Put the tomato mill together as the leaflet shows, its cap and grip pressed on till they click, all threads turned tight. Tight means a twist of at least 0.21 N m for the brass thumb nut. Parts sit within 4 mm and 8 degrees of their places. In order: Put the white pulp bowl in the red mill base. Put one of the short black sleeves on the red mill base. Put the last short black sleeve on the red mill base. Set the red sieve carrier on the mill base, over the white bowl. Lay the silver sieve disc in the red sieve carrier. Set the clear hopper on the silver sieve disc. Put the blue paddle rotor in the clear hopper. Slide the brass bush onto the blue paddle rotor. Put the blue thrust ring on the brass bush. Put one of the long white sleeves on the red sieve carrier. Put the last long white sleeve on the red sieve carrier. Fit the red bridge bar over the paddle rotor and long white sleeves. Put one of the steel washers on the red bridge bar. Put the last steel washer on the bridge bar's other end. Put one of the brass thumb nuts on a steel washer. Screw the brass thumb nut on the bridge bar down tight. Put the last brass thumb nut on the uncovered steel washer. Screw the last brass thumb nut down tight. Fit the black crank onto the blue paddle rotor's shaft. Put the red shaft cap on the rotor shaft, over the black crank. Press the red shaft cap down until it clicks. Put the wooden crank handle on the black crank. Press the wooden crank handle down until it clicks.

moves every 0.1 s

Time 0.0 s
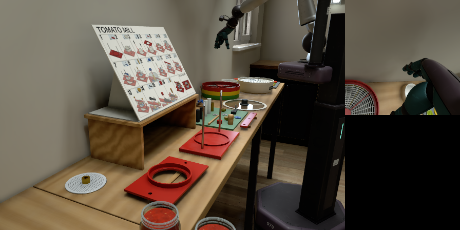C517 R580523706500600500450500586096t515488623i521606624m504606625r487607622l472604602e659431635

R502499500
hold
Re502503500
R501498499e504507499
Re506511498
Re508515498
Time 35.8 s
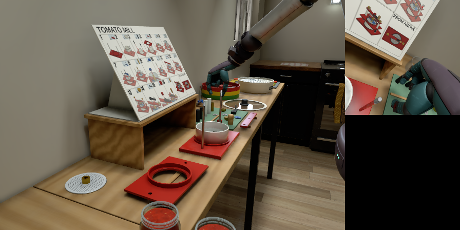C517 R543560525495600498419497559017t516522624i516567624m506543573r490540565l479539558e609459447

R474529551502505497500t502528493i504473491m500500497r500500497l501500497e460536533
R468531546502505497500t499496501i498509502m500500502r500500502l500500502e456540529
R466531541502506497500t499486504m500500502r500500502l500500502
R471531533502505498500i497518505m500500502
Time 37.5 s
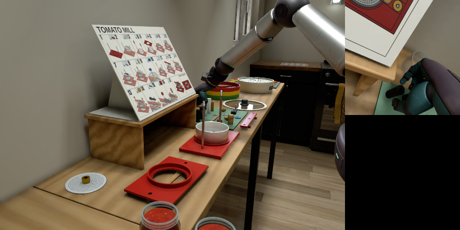C517 R529584546500600500424500565020t515522624i515571626m506543574r490540566l478539560e588485466

hold
Rt500506500i500494500
hold
Ri500494500
Rt499505500i500494500
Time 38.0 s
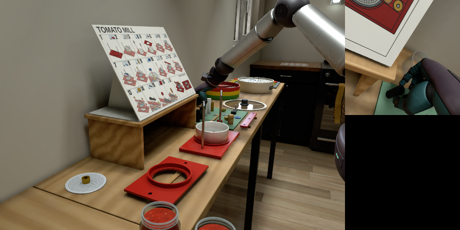C517 R529584546499600500424500565011t515528624i515565626m506543574r490540566l478539560e588485466

Ri500494500
Rt500504500i501494500
Rt500501499i500497499
Rt501506498i501493498m500500499r500500499l501500499
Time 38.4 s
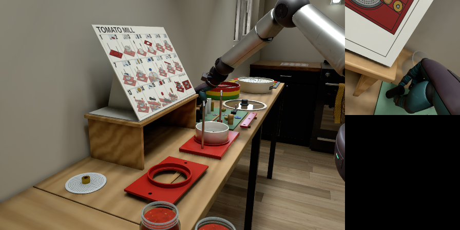C517 R529584546499600500424500565007t515530625i516561626m506543574r490540566l478539560e588485466

Rt502512497i502489496m500500497r500500497l501500497
Rt502514496i502488496
R501491498m500500497r500500497l501500497
R503477496i502488496m500500497r500500497l501500497
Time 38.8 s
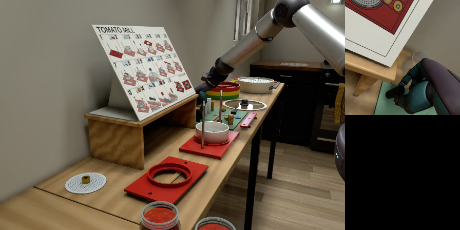C517 R529584546499600500424500565005t515531624i516560625m506544571r490540563l479539557e588485466

R506462489501499500500m500500497r500500497
R512453480501496500500i502487496m500500497r500500497l500500498
R516450471500494500500m500500497r500500497l500500498
R519450466500493499500
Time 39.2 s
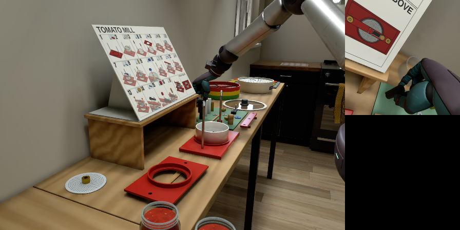C517 R532570541499600501422499563005t515531624i516560626m507544567r490540560l479539554e593474459

R519451464500493499500m500500497r500501498l500501498
R518452462500493500500
R518453462499493500500
R519453461499492500500m500501498r500501499l500501499
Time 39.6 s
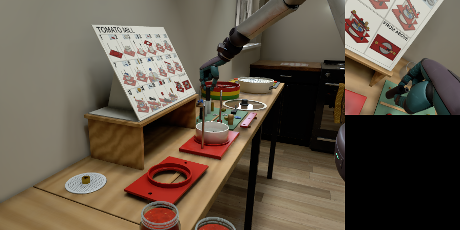C517 R538553529499600501417499556005t515531624i516560626m507544564r490540558l479540552e602462447

R519454461499492500500
R519457461500492500500
R518466463500493500500r499501499l500501500
R517480466500495499500
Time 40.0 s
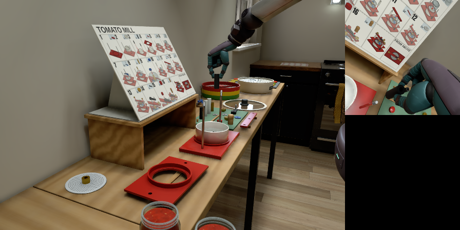C517 R544539515499600501412499548006t515531624i516560626m507545563r490541557l478541551e611453434

R513492474499496499500
R508498485r500502499
hold
hold
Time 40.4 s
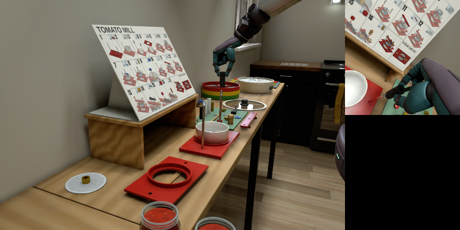C517 R547537509500600500411500545006t515531624i516560626m507545563r490543556l478542551e614451429

R501499499
hold
R501499499500500501500
R501502500500500502500
R501504500500500504500
R502506501500500504500
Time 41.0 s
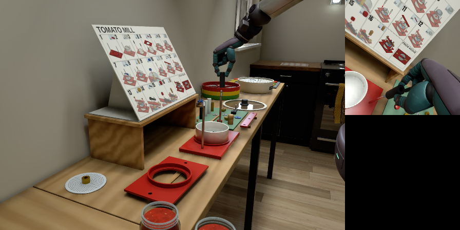C517 R547538509498600500411498545006t515531624i516560626m507545563r490543556l478542551e615451429

R502506500
R502507500
R501507499
R501507500
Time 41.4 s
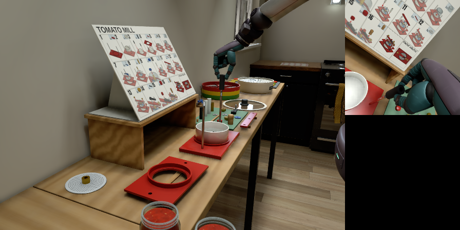C517 R547540509496600500411496545006t515531624i516560626m507545563r490543556l478542551e615451431

R501505500
hold
hold
hold
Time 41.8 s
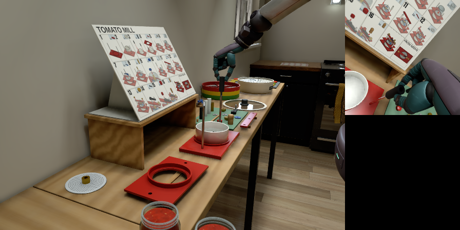C517 R547541509496600500411496545006t515531624i516560626m507545563r490543556l478542551e615451431

R501514499
R501529499499500501500
R502541501494500503500
R502543502489500506500e494515535
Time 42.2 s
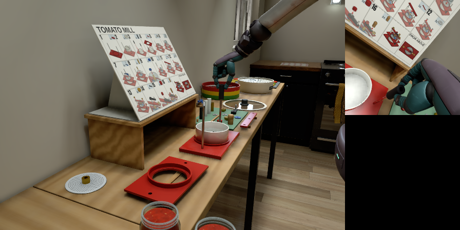C517 R547551509494600497411496545006t515531624i516560626m507545563r490543556l478542551e614453436

R503541503484500508500
R503537503482499510500t503513496
R502537503482499510500
R502539503483499510500
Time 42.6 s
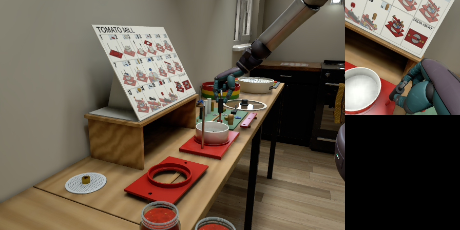C517 R547565510484596476411496545006t516531624i516560626m507545563r490543556l478542551e613460450

R502543502487500507500
R502544501492500504500
R501539499
R500530499
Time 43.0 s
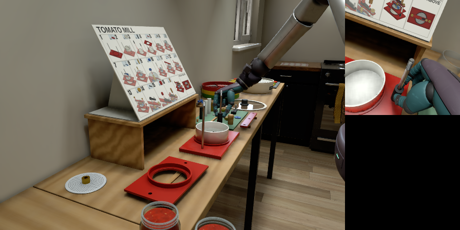C517 R547579510479592467411496545006t516532624i516560626m507545563r490543556l478542551e614469463

R500518499
hold
Rt501512497i502487495
hold
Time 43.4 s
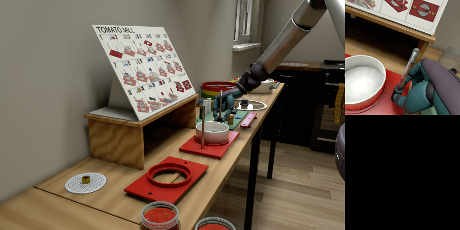C517 R547582510479592467411496545006t516531624i516559626m507545563r490543556l478542551e613472466

hold
Rt501507498i501494498
Rt500501500i500501501
Rt501498500i500503500
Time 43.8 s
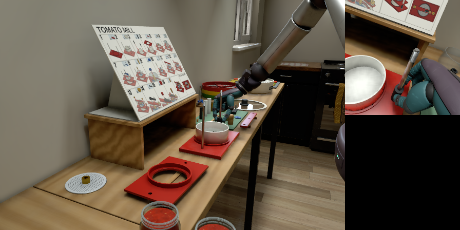C517 R547582510479592467411496545008t516530624i516561626m507545563r490543556l478542551e613472466

Rt500496500i499504500
Rt500490499i499512499m500500502r500499502l500499501
Rt499491500m500497504r500496504l501498505
Rt500495500i500507500m500499507r500499505l500499503
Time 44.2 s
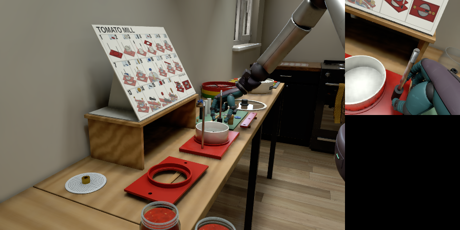C517 R547582510479592467411496545021t515521624i515572625m507543566r490541559l478540554e613472466

Rt500499500m500500506r500499503l501498503
Rm500501506r500501504l501498503
Rm500500504
Rm500500503r500501503l500500502
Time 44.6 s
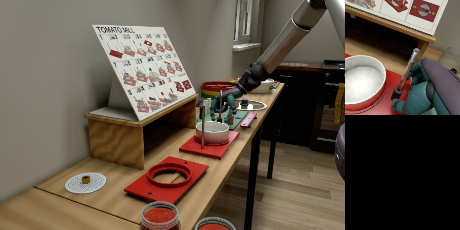C517 R547582510479592467411496545022t515521624i515573626m507543573r490541563l479538557e613472466

Rr500500502l500500501
Rl500500501
Rr500499501l500500501
R502497500r500499501
R505486507l500501501
R509474517
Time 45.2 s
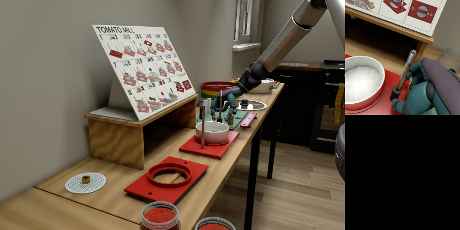C517 R548580511479592467411496545022t515521624i515573626m507544574r490540565l478539559e614471465

R508468530502500499500r500500501
R504471541505500497500
R493482550509501495500
R483494554512502493500
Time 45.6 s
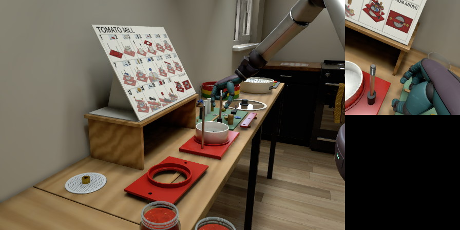C517 R548571526483595473411497546022t515521624i515573626m507544574r490540566l478539560e612471464

R475502555514502492500
R473504555515502491500
R473505554515502491500
R474506552514502491500
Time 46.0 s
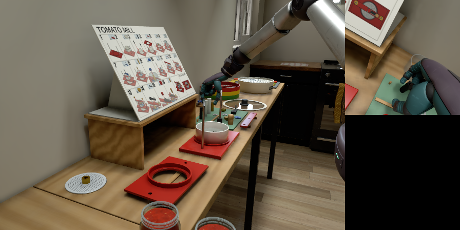C517 R540573546493599489412498547022t515521624i515573626m507544574r490540566l478539560e602480469

R477509544512502492500
R482510534510501494500
R489508520
hold
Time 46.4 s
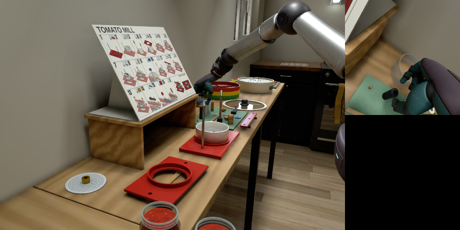C517 R534577557499600499412500548022t515521624i515573626m507544574r490540566l478539560e593490473

hold
R501499499501500500500
hold
hold
R501508498500500499500t500502500i500496499
